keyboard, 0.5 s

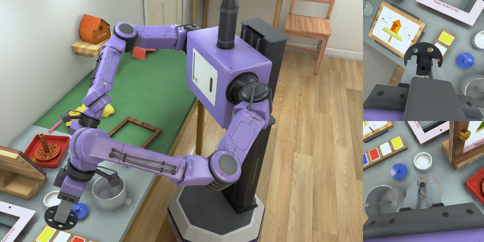R -346 762 736, -38 75 -54, -82 0 58, 17. L -293 695 487, -42 87 -27, -4 28 96, 29. Base. Camera 877, 1 63 78, 100 -1 0

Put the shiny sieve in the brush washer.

R> d55 r76 s28 q7 x16 L> x29
